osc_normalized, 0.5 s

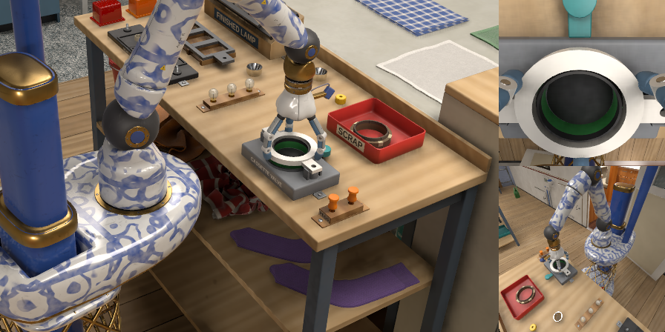R 426 -95 66, -1 0 -100, -62 -79 1, 113, tips 0 -67 148, 54 31 147, -56 31 147. Base. Camera -722 -1158 1099, 57 59 -57, 74 -67 5

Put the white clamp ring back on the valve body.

[0.003, 0.000, 0.040, 0.000, 0.000, -0.007, -0.72, 0.000, -0.116, -0.011, 0.170, 0.091, 0.003, -0.170, 0.092, 0.000, 0.000, 0.000, 0.000]
